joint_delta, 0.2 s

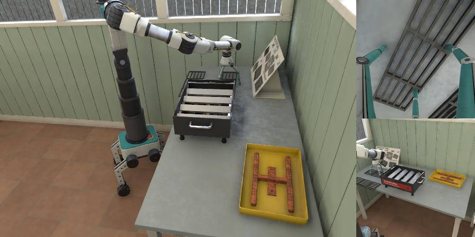R joints 62 22 -71 42 -113 76 49, 667 -174 10, 0 0 -100, -87 50 0, 172, tips 0 -92 199, 81 46 199, -81 46 199. Torso joints 455. Base. Camera -66 -1710 908, 19 80 -57, 95 -29 -9

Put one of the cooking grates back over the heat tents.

R500499500499500500500495t500506500i499500500m501500500 B500500500
